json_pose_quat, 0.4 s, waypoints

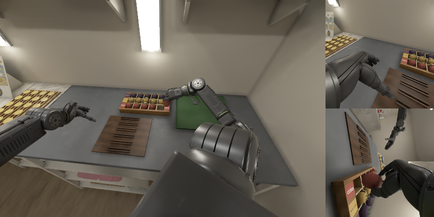R 406 -535 988, 64 -8 -76, 45 85 29, 21, tips 13 15 104, 14 61 105, 6 37 53, -9 36 47, -18 35 43. L 615 -185 1032, -18 -58 -80, -97 22 7, 81, tips 13 10 103, 18 -89 104, 3 -90 105, -11 -90 102, -24 -88 86. Base. Head -54 45. Camera 101 -69 1472, 41 -57 -71, -81 -59 0
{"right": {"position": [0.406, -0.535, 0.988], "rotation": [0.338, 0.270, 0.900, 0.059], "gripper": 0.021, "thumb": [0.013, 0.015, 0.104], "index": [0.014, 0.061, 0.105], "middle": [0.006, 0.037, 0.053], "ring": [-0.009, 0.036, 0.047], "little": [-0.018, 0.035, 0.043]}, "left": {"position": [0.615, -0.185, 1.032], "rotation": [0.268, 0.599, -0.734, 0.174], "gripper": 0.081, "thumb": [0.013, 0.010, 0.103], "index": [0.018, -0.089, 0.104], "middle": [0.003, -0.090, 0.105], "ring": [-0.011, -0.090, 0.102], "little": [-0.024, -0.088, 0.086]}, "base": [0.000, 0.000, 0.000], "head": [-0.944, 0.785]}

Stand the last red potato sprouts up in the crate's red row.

{"right": {"position": [0.446, -0.527, 0.969], "rotation": [0.450, 0.058, 0.891, -0.024], "gripper": 0.006, "thumb": [0.015, 0.035, 0.100], "index": [0.015, 0.042, 0.100], "ring": [-0.009, 0.036, 0.046], "little": [-0.018, 0.034, 0.043]}}
